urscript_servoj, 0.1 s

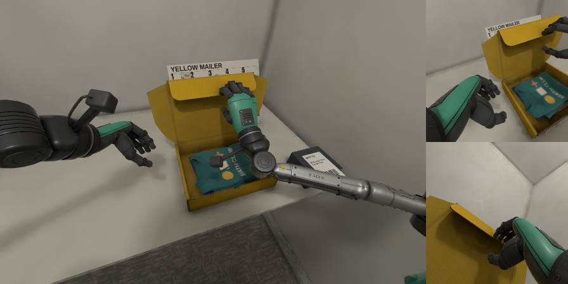R joints 54 56 -68 124 -56 -58 105, 570 -114 249, 96 15 -25, 25 5 97, 37, tips 15 21 124, 21 71 125, 4 73 125, -12 74 121, -27 76 109. L joints 63 66 -51 138 57 -69 82, 439 100 185, 2 -47 -88, -100 -7 1, 41, tips 15 -19 124, 21 -75 125, 4 -75 125, -13 -75 122, -27 -77 110. Torso joints 223. Base. Head -9 34. Camera 152 -13 478, 72 -12 -68, -15 -99 2
servoj([0.9360, 0.9700, -1.1934, 2.1668, -0.9857, -1.0074, 1.8344]) # right
rq_move(157) # right
set_thumb([0.015, 0.021, 0.124]) # right
set_index([0.021, 0.071, 0.125]) # right
set_middle([0.004, 0.073, 0.125]) # right
set_ring([-0.012, 0.074, 0.121]) # right
set_little([-0.027, 0.076, 0.109]) # right
servoj([1.1027, 1.1542, -0.8885, 2.4115, 1.0030, -1.1996, 1.4332]) # left
rq_move(146) # left
set_thumb([0.015, -0.019, 0.124]) # left
set_index([0.021, -0.075, 0.125]) # left
set_middle([0.004, -0.075, 0.125]) # left
set_ring([-0.013, -0.075, 0.122]) # left
set_little([-0.027, -0.077, 0.110]) # left
set_torso([0.223])
set_base([0.000, 0.000, 0.0000])
set_head([-0.1491, 0.6006])

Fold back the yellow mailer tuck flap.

servoj([0.9367, 0.9674, -1.1943, 2.1610, -0.9797, -1.0056, 1.8318]) # right
rq_move(161) # right
set_index([0.021, 0.070, 0.125]) # right
set_middle([0.004, 0.072, 0.125]) # right
set_ring([-0.012, 0.073, 0.121]) # right
servoj([1.1031, 1.1524, -0.8892, 2.4091, 1.0031, -1.2000, 1.4321]) # left
set_thumb([0.014, -0.019, 0.124]) # left
set_middle([0.004, -0.074, 0.125]) # left
set_base([0.000, 0.000, 0.0001])
